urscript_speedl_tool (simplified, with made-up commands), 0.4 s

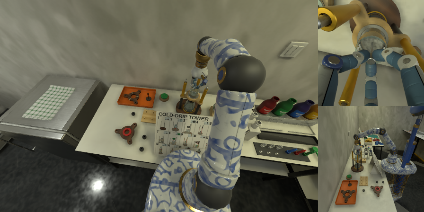R 230 520 544, 7 100 -1, -90 6 43, 7, tips 0 -11 146, 10 5 146, -11 6 146. Base. Head 8 53. Camera 775, 0 80 60, 100 0 0

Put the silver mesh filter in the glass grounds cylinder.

speedl(in_tool([-0.001, 0.003, 0.025, 0.00, 0.00, 0.00]), a=5)
rq_move(233)
set_thumb([0.000, 0.000, 0.000])
set_index([0.000, 0.000, 0.000])
set_middle([0.000, 0.000, 0.000])
set_base([0.000, 0.000, 0.000])
set_head([0.00, 0.00])
